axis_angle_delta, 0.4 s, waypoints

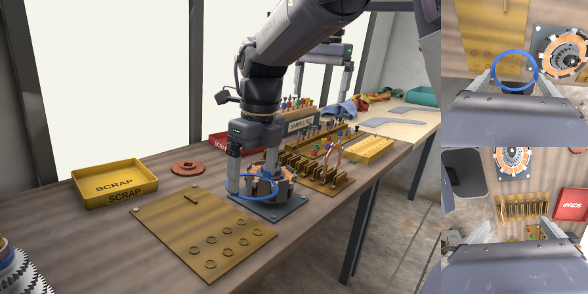R 510 -190 249, 0 0 -100, 100 1 0, 110. L 476 92 120, 0 0 -100, 0 -100 0, 100. Base. Camera 167 490 377, 66 -65 -37, -69 -72 4

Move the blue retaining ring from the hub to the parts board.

right position: 0.0 0.1 0.0
left position: -1.5 4.9 -6.7; rotation: 0.80 0.58 0.13 0.2; gripper: 8.8
base: 0.0 0.0 0.0
